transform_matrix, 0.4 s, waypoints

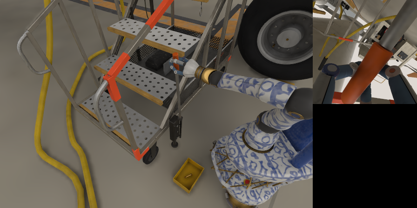R 484 -308 957, 71 -70 1, 70 71 -9, 0, tips 0 -9 142, 5 4 145, -4 5 145. Camera 592 447 1483, 0 -67 -74, -99 9 -8
matrix: -0.059 0.697 0.714 0.484 -0.067 0.711 -0.700 -0.308 -0.996 -0.089 0.005 0.957; gripper: 0.000; thumb: 0.000 -0.009 0.142; index: 0.005 0.004 0.145; middle: -0.004 0.005 0.145

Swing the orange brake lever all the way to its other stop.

matrix: 0.075 0.702 0.708 0.406 0.076 0.704 -0.706 -0.383 -0.994 0.107 0.000 0.954; gripper: 0.033; thumb: 0.000 0.012 0.128; index: -0.027 -0.015 0.113; middle: 0.028 -0.016 0.113
